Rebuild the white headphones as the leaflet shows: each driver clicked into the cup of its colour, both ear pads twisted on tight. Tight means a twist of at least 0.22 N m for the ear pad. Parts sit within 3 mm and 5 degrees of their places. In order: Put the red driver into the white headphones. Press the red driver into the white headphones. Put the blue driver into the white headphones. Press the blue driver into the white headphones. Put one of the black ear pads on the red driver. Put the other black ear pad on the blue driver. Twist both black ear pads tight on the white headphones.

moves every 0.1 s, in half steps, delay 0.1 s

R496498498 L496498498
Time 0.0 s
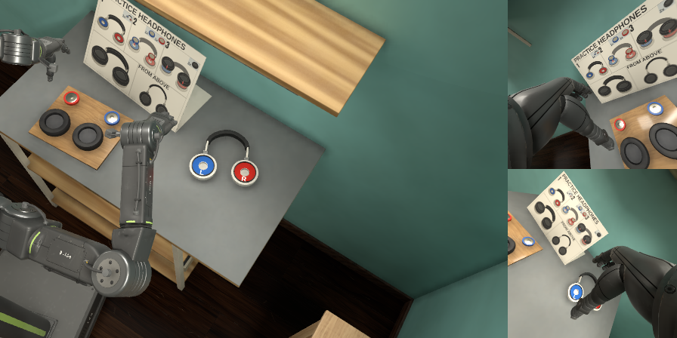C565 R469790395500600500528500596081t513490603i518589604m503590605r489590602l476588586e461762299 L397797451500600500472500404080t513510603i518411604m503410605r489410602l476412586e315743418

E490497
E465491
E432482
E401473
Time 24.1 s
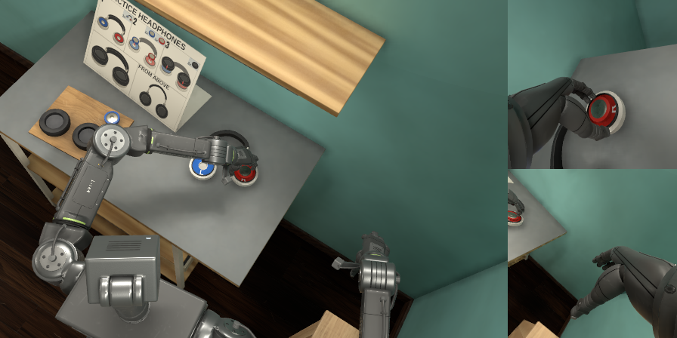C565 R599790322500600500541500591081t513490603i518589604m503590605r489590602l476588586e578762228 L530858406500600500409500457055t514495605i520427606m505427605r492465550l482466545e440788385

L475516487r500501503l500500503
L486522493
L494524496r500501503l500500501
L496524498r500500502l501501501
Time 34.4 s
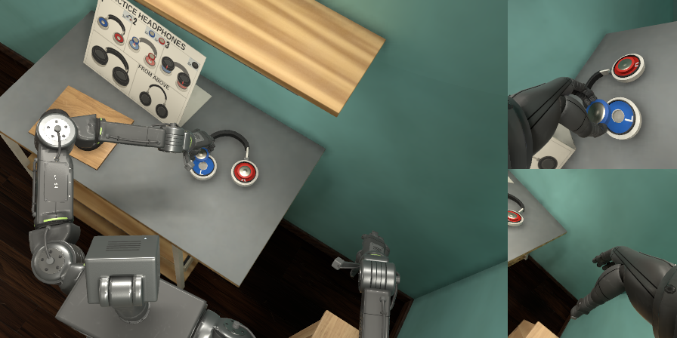C565 R599790322500600500541500591081t513490603i518589604m503590605r489590602l476588586e578762228 L499849413499600500422499438042t513489604i520435605m506434605r492464547l482465543e410781386

L496504500500500498500
hold
hold
hold
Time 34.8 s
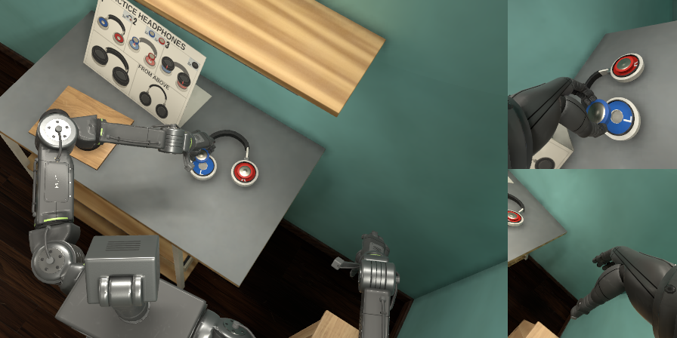C565 R599790322500600500541500591081t513490603i518589604m503590605r489590602l476588586e578762228 L499850413500600500422500438042t513489604i520435605m506434605r492464547l482465543e410782386

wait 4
L500508496
L502518492
L505532488
L507540484
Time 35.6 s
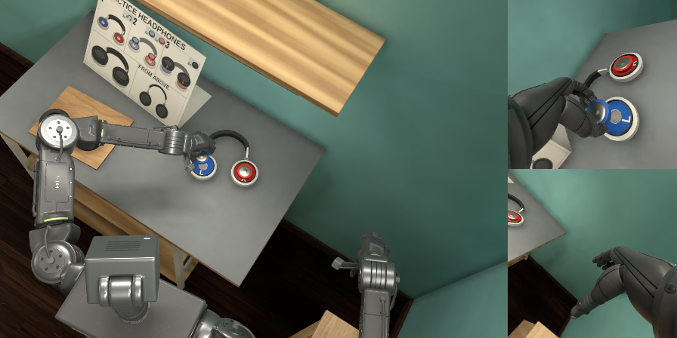C565 R599790322500600500541500591081t513490603i518589604m503590605r489590602l476588586e578762228 L499852413500600500421500438042t513489604i520435605m506434605r492464547l482465543e410783386

L507542486
L503538490
L500530494
L498524496
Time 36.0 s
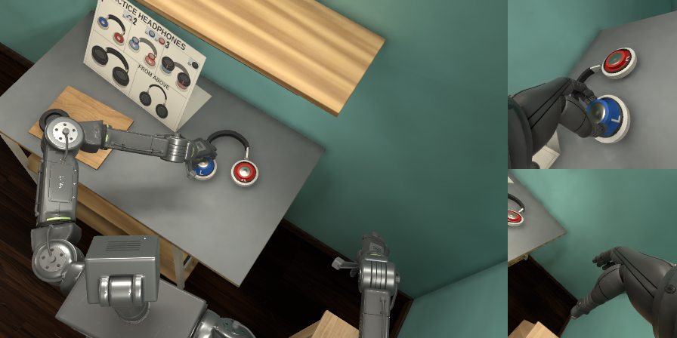C565 R599790322500600500541500591081t513490603i518589604m503590605r489590602l476588586e578762228 L501859411500600500422500438042t513489604i520435605m506434605r492464547l482465543e412787387

L498518498
L498512498
L498506498
hold
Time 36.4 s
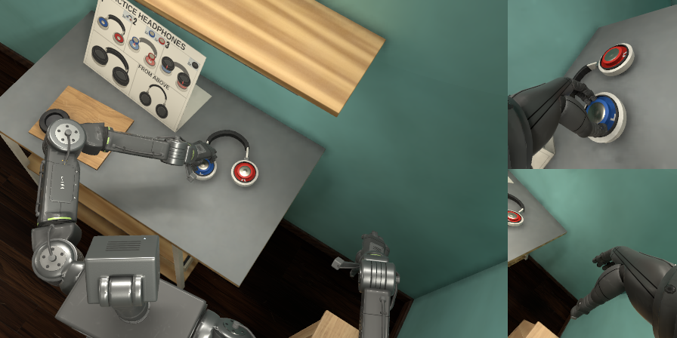C565 R599790322500600500541500591081t513490603i518589604m503590605r489590602l476588586e578762228 L501862411500600500421500438042t513489604i520435605m506434605r492464547l482465543e413790387

hold
Lt502486498i499507499m500505499
Lt501495500i500502500m500502500
Lt500501500i500499500m500499500
Lt500501500i500499500m500499500
Lt500502500i500498500m500498500
Lt500503500i500498500m500498500
Lm500498500
Lt500504500i500498500m500498500
Li499497500
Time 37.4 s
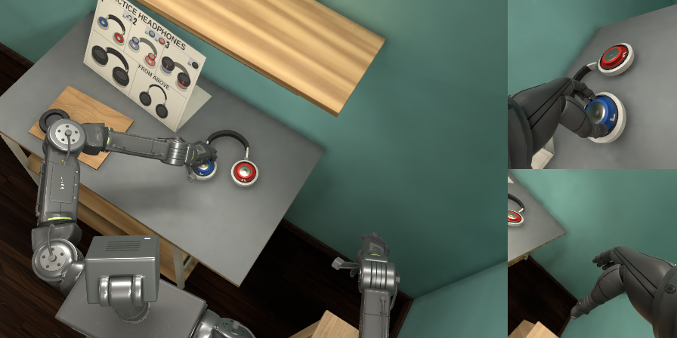C565 R599790322500600500541500591081t513490603i518589604m503590605r489590602l476588586e578762228 L501862411500600500421500438046t513490604i520432605m505432605r492464547l482465543e413790387

Lt500505500m500498500
hold
Lt500506500i500497500m501498500
L498498500t500507500m501498500
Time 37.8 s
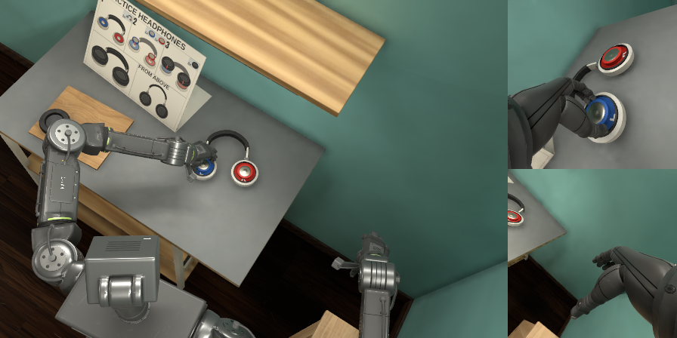C565 R599790322500600500541500591081t513490603i518589604m503590605r489590602l476588586e578762228 L501862411500600500421500438047t513491604i519432605m506431605r492464547l482465543e413790387

L498494500
L496490500i501496500m500498500
L494484496t500507499
L488478491t500503499i501496500m499499500r500500501l500500501
L479480485t500498500i500499500l500502502e482482497
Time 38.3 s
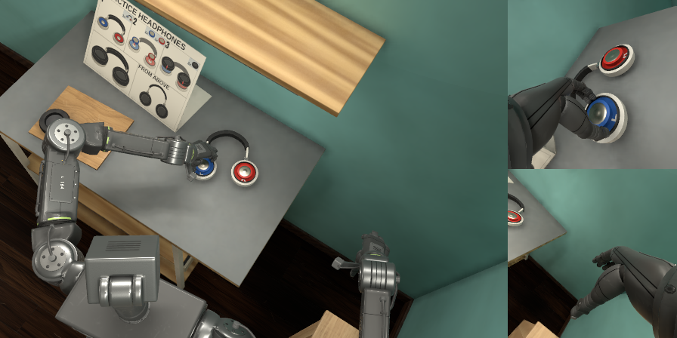C565 R599790322500600500541500591081t513490603i518589604m503590605r489590602l476588586e578762228 L501861411500600500422500438055t513497604i520429605m506429605r492464547l482465543e412789387

L469484478r500502505l501502505
L467494476t500497500r500501503l500501503
L469504476t500498500
L477516485r500500502l500500501
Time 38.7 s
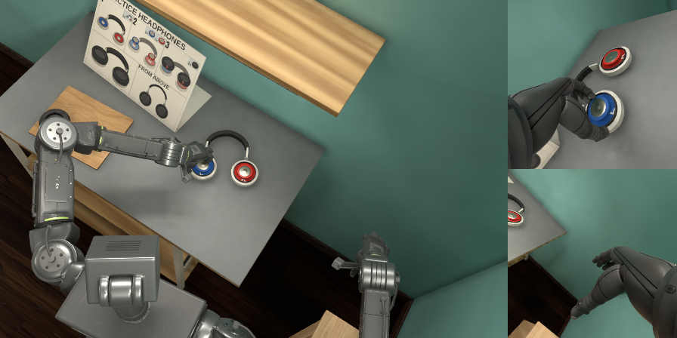C565 R599790322500600500541500591081t513490603i518589604m503590605r489590602l476588586e578762228 L497858408500600500422500438054t513495604i520427605m505428605r492466551l482467547e408787386

L486522491
L494524496l500500501
L496524498r500500502l500500501
L496528498498500502500m500499501l500500501
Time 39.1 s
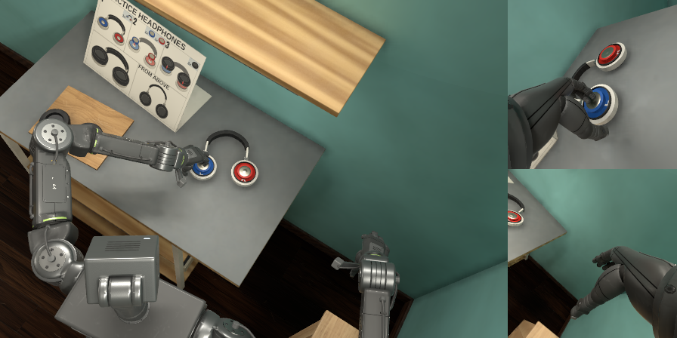C565 R599790322500600500541500591081t513490603i518589604m503590605r489590602l476588586e578762228 L494860406501600501421501438053t513494604i520428605m505429604r492466553l482467548e405788386

L496528498
Lm500499502r500500501l501500501
Li501501501
hold
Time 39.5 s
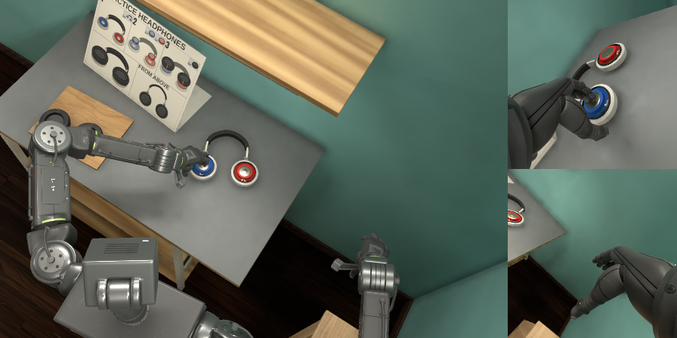C565 R598790321500600500541500591081t513490603i518589604m503590605r489590602l476588586e578762228 L494861406502600502422503438053t513494604i519427604m505428604r492466555l482467549e405790386

Lm501499503l500501501
Lm501498503
Lt500502500i501499501m501496502
L496514500i501498501m501495502
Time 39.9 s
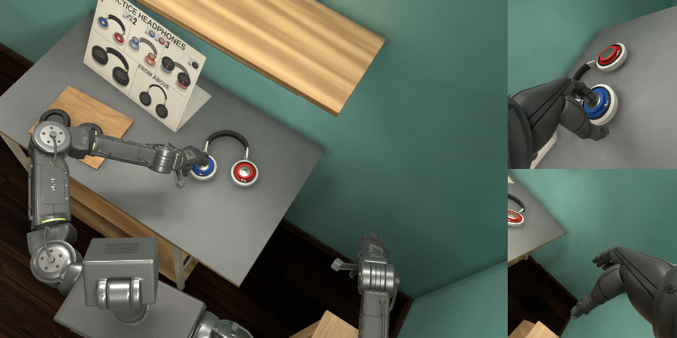C565 R598790321500600500541500591081t513490603i518589604m503590605r489590602l476588586e578762228 L494861406503600502422504438053t513494604i520428605m505429604r492466555l482468550e405790386

L496500500
L496474500i501498501m501495503
L492448504496498504500t500501500i501497500m500493502
L469434508498492502500t500507501i500493500m500490500e473456490
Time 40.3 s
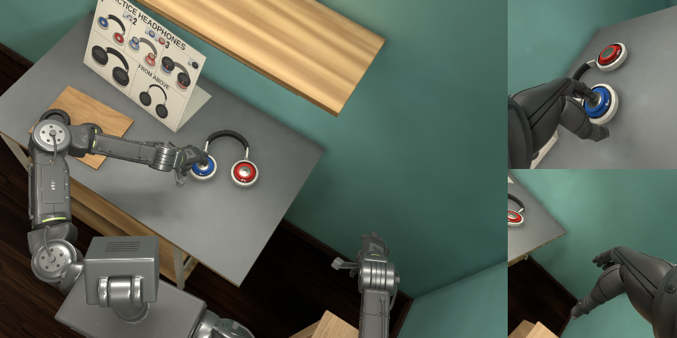C565 R599790322500600500541500591081t513490603i518589604m503590605r489590602l476588586e578762228 L494859406501600500422501438058t513496604i521425606m506424607r492466555l482468550e405789385

L441440515500484502500t500512500i499488499m499490498
L408462525500476502500t500513499i499491499m499490498
L386482535500468500500i499493498
L373496541498464500500
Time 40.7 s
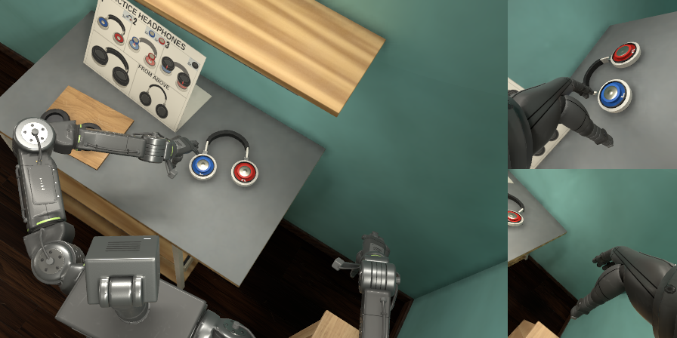C565 R599790322500600500541500591081t513490603i518589604m503590605r489590602l476588586e578762228 L483850409500600500428500430080t513509604i520414605m505412605r492466555l482468550e397783383

L367500542498464500500e409506453
L367500542500464502500e417506451
L367498540500462502500e421508447
L367498540500462502500e427512446
